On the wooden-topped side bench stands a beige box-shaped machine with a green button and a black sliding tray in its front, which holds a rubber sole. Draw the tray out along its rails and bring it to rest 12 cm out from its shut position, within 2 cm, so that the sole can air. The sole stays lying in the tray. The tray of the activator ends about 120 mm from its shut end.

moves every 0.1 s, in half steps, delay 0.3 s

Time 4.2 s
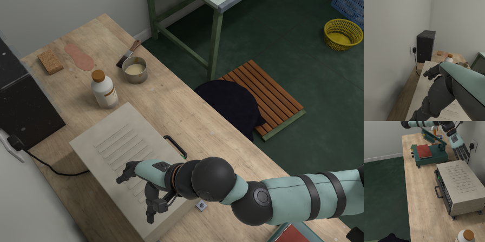C560 R471662294461586468441503580096t515488623i526605624m505606625r484606622l460602603e589629289

hold
R496498510504498504500t500503501i500497501m500496500r500496500l501497501
R491494524512496508500t500507501i499493501m500493500r501493500l501495503
R487492534517492514500t500510501i499490501m500490500r501491500l501493503
R482488543522488518500t500511500i499490500m500490500r501490500l501495503
R483488544525486518500t500510500i499491500m500489500r501490500l501495502
R481488540526484519500t500510500i499491500m500489500r501490500l501494502
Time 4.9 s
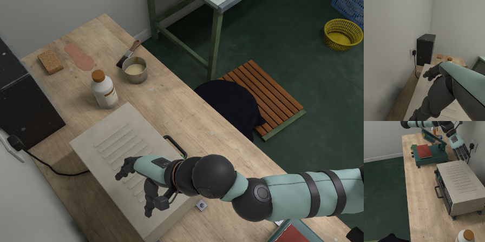C560 R469661299457586473438493578088t515495624i525597626m505599625r485599622l461597606e590629290

R484490534526482519500t500510500i499490500m500489500r501490500l502492502
R485490530525482518500t500511500i499490500m500490500r501489500l502491501
R487492523525482518500t500511500i499490500m500490500r501489500l502490501
R488494519522480518500t500503500i500496500m500495500r500495500l501494500
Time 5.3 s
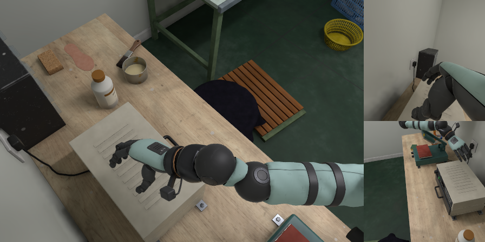C560 R465658308448584484431470566062t515508624i524585626m505585625r486586622l463589609e593629291

R491496516522478518500t500502500i500496500m500496500r500496500l501495500
R492496514523478516500t500499500m500499500l501495500
R495500511522478515500t500506499i500495499m500498499
R495500511520478516500t500501500i500499500m500499500l500499500
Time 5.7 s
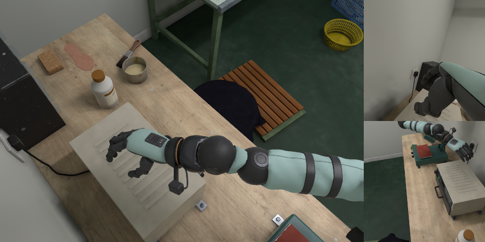C560 R462656313439579489428450548045t515516624i523576626m505576625r487576622l465579609e595629291

R499502510520478516500t500501500i500499500l500499500
R500502508519478515500t500500501i500501500
R502502507517482514500t500501500
R502500507514486511500i500501500
